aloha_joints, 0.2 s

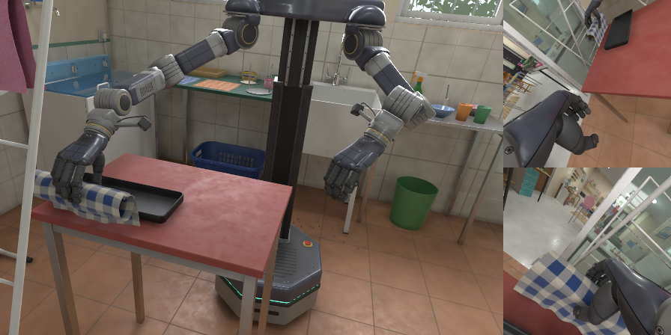R joints 45 65 -69 39 66 -30 -10, 725 -442 94, 27 -3 -96, 96 -6 27, 50, tips 16 11 124, 21 76 125, 4 75 125, -13 73 121, -27 71 109. L joints 33 60 -61 68 70 -70 -33, 604 134 127, 0 0 -100, -58 81 0, 40, tips 15 -19 124, 21 -74 125, 4 -75 125, -13 -75 122, -27 -77 109. Torso joints 602. Base. Camera 1334 -28 501, -90 -7 -43, -12 99 9
[0.577, 1.046, -1.068, 1.187, 1.227, -1.217, -0.576, 0.42, 0.015, -0.019, 0.124, 0.021, -0.074, 0.125, 0.004, -0.075, 0.125, -0.013, -0.075, 0.122, -0.027, -0.077, 0.109, 0.787, 1.141, -1.208, 0.678, 1.153, -0.528, -0.166, 0.52, 0.016, 0.011, 0.124, 0.021, 0.076, 0.125, 0.004, 0.075, 0.125, -0.013, 0.073, 0.121, -0.027, 0.071, 0.109, 0.602, 0.000, 0.000, 0.000]

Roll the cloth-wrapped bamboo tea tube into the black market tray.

[0.579, 1.045, -1.069, 1.191, 1.226, -1.218, -0.574, 0.42, 0.015, -0.020, 0.124, 0.021, -0.074, 0.125, 0.004, -0.075, 0.125, -0.013, -0.075, 0.121, -0.027, -0.077, 0.109, 0.828, 1.077, -1.220, 0.723, 1.111, -0.492, -0.165, 0.36, 0.017, 0.036, 0.120, 0.021, 0.064, 0.123, 0.004, 0.068, 0.123, -0.012, 0.069, 0.121, -0.027, 0.071, 0.109, 0.602, 0.000, 0.000, 0.000]
